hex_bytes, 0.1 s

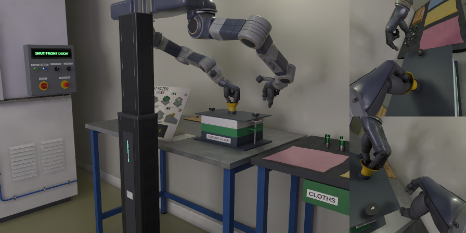R 445 199 1533, 0 91 42, -2 -42 91, 45, tips 14 16 124, 24 77 125, 6 76 125, -10 40 66, -22 39 60. L 283 222 1591, 5 100 6, -99 5 13, 0, tips 13 -44 123, 18 -51 125, 3 -47 123, -10 -43 56, -22 -42 51. Base. Camera 1270, 0 17 99, 100 1 0

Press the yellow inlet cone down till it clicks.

80080080080080080086F8008008008008008008008008008008008008008008007FB7F87DF7EA8237FDFFF800800800800800800800800800800800800800800800800800800
